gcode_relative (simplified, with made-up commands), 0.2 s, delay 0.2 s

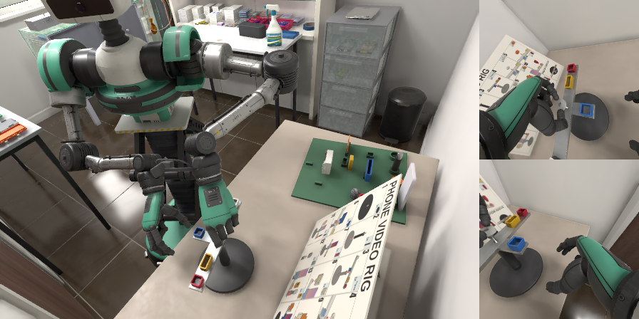R 486 197 82, 21 54 -82, 93 -36 0, 72, tips 15 3 124, 24 90 126, 6 91 125, -10 40 66, -21 39 60. L 521 327 156, 0 0 -100, -95 -32 0, 12, tips 17 -27 107, 18 -65 108, 6 -44 68, -10 -41 61, -22 -40 55. Base. Camera 869 475 721, -72 -14 -68, -7 99 -12

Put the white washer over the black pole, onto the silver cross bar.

T1 G91 G1 X0.0 Y0.0 Z0.0 A0.0 B0.0 C0.0 S72.2
T2 G91 G1 X0.1 Y0.1 Z-4.4 A0.0 B0.0 C0.0 S10.2
